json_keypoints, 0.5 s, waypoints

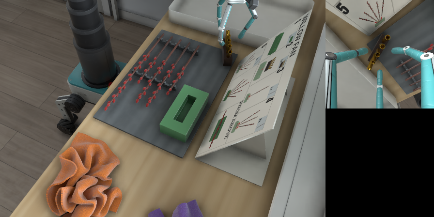R 597 -32 104, 0 0 -100, -95 -32 -1, 66, tips 0 -39 200, 34 20 199, -34 20 199. Camera 710 -836 788, -24 53 -81, 92 38 -2
{"arm": {"points": [596.7, -32.2, 223.6, 637.8, -18.0, 103.9, 556.7, -45.3, 103.3], "thumb": [0.0, -39.0, 199.7], "index": [34.0, 19.7, 199.5], "middle": [-34.0, 19.7, 199.5]}}

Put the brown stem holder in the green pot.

{"arm": {"points": [596.0, -32.8, 202.8, 632.1, -20.4, 83.0, 561.1, -44.3, 82.6], "thumb": [0.0, -34.0, 199.7], "index": [29.3, 16.3, 199.5], "middle": [-30.0, 16.7, 199.5]}}
